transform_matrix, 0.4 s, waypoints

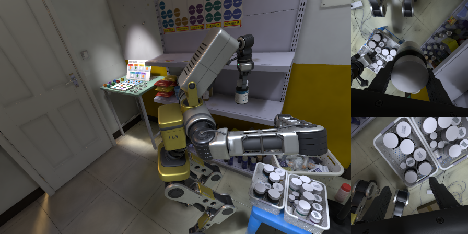R 432 -90 750, -1 0 -100, 51 -86 0, 70. L 338 136 1070, 1 0 -100, 22 98 0, 56. Base. Camera -39 -668 1448, -1 85 -53, 98 -9 -15
right matrix: 0.862 0.507 -0.006 0.432 0.507 -0.862 -0.004 -0.090 -0.007 0.000 -1.000 0.750; gripper: 0.070
left matrix: -0.976 0.218 0.005 0.338 0.218 0.976 -0.004 0.136 -0.006 -0.003 -1.000 1.070; gripper: 0.056
base: 0.000 0.000 0.000

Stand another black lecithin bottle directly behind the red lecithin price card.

right matrix: 0.695 0.719 0.004 0.480 0.719 -0.695 -0.002 -0.068 0.001 0.005 -1.000 0.591
left matrix: -0.976 0.218 0.005 0.338 0.218 0.976 -0.004 0.136 -0.006 -0.003 -1.000 1.071; gripper: 0.046
